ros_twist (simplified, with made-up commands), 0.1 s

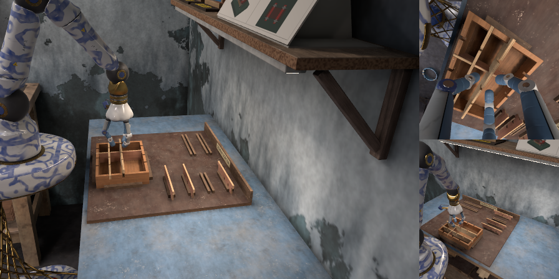R 388 38 99, 0 -3 -100, 100 0 0, 31, tips 0 -28 149, 18 11 146, -18 11 147. Base. Camera 359 -1173 666, 26 87 -42, 96 -26 6

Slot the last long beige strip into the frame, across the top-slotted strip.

twist: {linear: {x: -0.026, y: -0.095, z: 0.007}, angular: {x: 0.09, y: 0.17, z: 0.00}}
gripper: {position: 0.027}
thumb: {thumb_x: 0.000, thumb_y: 0.000, thumb_z: 0.000}
index: {index_x: 0.000, index_y: 0.000, index_z: 0.000}
middle: {middle_x: 0.000, middle_y: 0.000, middle_z: 0.000}
cmd_vel: {linear: {x: 0.000, y: 0.000}, angular: {z: 0.00}}
